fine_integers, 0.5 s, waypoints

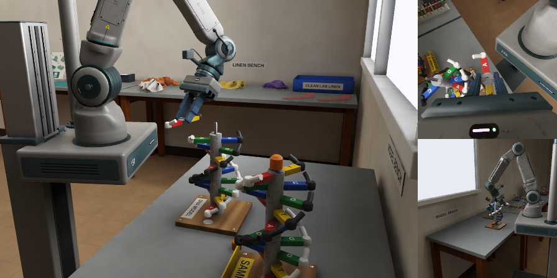R 308 -19 1027, -40 -49 -77, -77 64 -1, 28. Base. Camera 489 -999 1253, -11 95 -28, 99 11 -1
30817,-1896,102715,10552,-22583,3907,2849,0,0,0

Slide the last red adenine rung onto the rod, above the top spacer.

38796,-9086,107390,7809,-23403,2931,34,2,-1,-1
